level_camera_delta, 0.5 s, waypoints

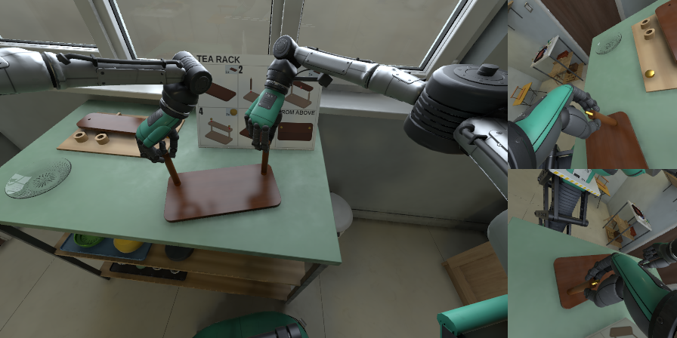R 42 359 410, 1 100 0, -55 1 -83, 11, tips 15 33 124, 25 59 126, 6 58 125, -10 40 62, -21 40 57. L -215 359 361, 0 100 0, 93 0 37, 11, tips 15 -32 124, 25 -59 126, 6 -58 125, -10 -40 63, -21 -39 57. Base. Head -11 41. Camera 492, 2 75 66, 100 -3 0

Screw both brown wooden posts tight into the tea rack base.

R502500500501603501489t502514495i498491497m500495497r500500496l500500496 L500500500501603500489t501488497i498507498m500504498r500500495l500499496 B500500500 E501501
